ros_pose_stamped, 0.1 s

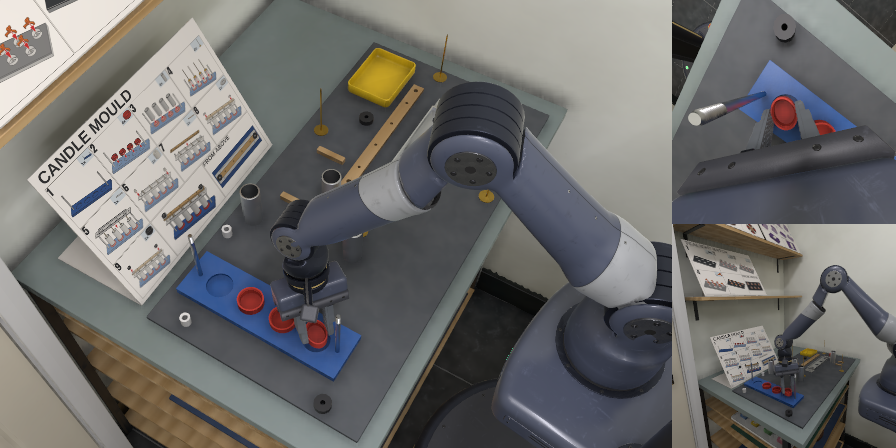R 449 233 56, -22 13 -97, 51 86 0, 33. Base. Camera 102 642 1166, 34 -44 -83, -79 -62 1
pose: {position: {x: 0.4494, y: 0.2330, z: 0.0556}, orientation: {x: -0.259, y: -0.957, z: -0.035, w: 0.127}}
gripper: {position: 0.0332}
base: {forward: 0.0000, left: 0.0000, turn_left: 0.000}

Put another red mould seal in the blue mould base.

pose: {position: {x: 0.4501, y: 0.2325, z: 0.0438}, orientation: {x: -0.259, y: -0.957, z: -0.035, w: 0.127}}
gripper: {position: 0.0285}
base: {forward: 0.0000, left: -0.0001, turn_left: 0.000}
